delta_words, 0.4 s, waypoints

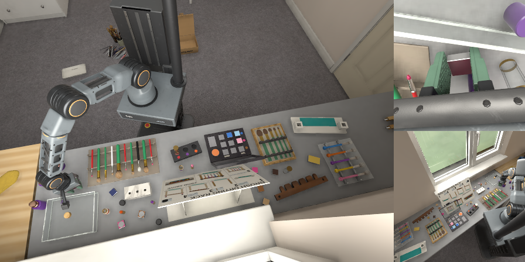R -579 993 173, 0 100 0, -86 0 -50, 29. Base. Camera 1804, 1 90 43, 100 -1 0

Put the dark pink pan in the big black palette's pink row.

R right 55 up 66 away 13 ccw 2 close 3 B500500500
